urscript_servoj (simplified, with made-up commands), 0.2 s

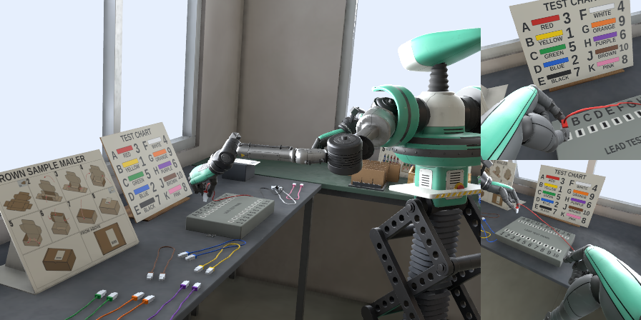R joints 63 6 -71 110 52 -66 56, 299 237 198, -36 35 -87, 69 73 1, 72, tips 15 -12 123, 15 106 124, 6 44 75, -10 40 66, -21 39 60. L joints 123 127 -114 83 101 -48 2, 289 700 126, 33 -33 -89, -73 -69 -1, 1, tips 13 -36 124, 16 -58 125, 7 -45 63, -10 -43 56, -22 -42 51. Torso joints 261. Base. Camera -1364 1530 635, 85 -49 -21, -49 -87 6
right: servoj([1.0950, 0.1106, -1.2477, 1.9125, 0.8991, -1.1590, 0.9715])
right: rq_move(64)
right: set_thumb([0.015, -0.012, 0.123])
right: set_index([0.015, 0.106, 0.124])
right: set_middle([0.006, 0.044, 0.075])
right: set_ring([-0.010, 0.040, 0.066])
right: set_little([-0.021, 0.039, 0.060])
left: servoj([2.1554, 2.2189, -1.9901, 1.4541, 1.7580, -0.8369, 0.0320])
left: rq_move(253)
left: set_thumb([0.013, -0.036, 0.124])
left: set_index([0.016, -0.058, 0.125])
left: set_middle([0.007, -0.045, 0.063])
left: set_ring([-0.010, -0.043, 0.056])
left: set_little([-0.022, -0.042, 0.051])
set_torso([0.261])
set_base([0.000, 0.000, 0.0000])

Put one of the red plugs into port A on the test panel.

right: servoj([1.0951, 0.1116, -1.2472, 1.9137, 0.8998, -1.1594, 0.9712])
right: set_index([0.016, 0.106, 0.124])
left: servoj([2.3426, 2.2130, -2.1125, 1.2434, 1.9732, -0.9024, -0.1681])
left: rq_move(255)
left: set_thumb([0.015, -0.049, 0.120])
left: set_index([0.018, -0.045, 0.121])
set_base([0.000, 0.000, -0.0002])
